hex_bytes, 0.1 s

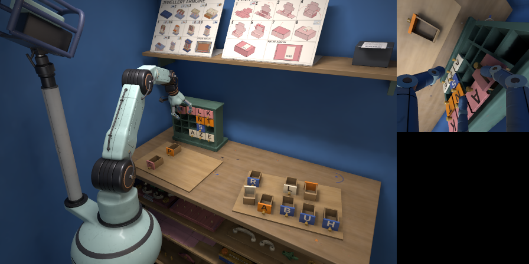R -134 620 1433, 21 93 30, 55 -37 75, 71, tips 0 -43 146, 38 21 147, -37 22 147. Base. Camera 871, -3 47 88, 100 6 0

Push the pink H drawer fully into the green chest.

802830817800800800806800800800800800800800800800800800800
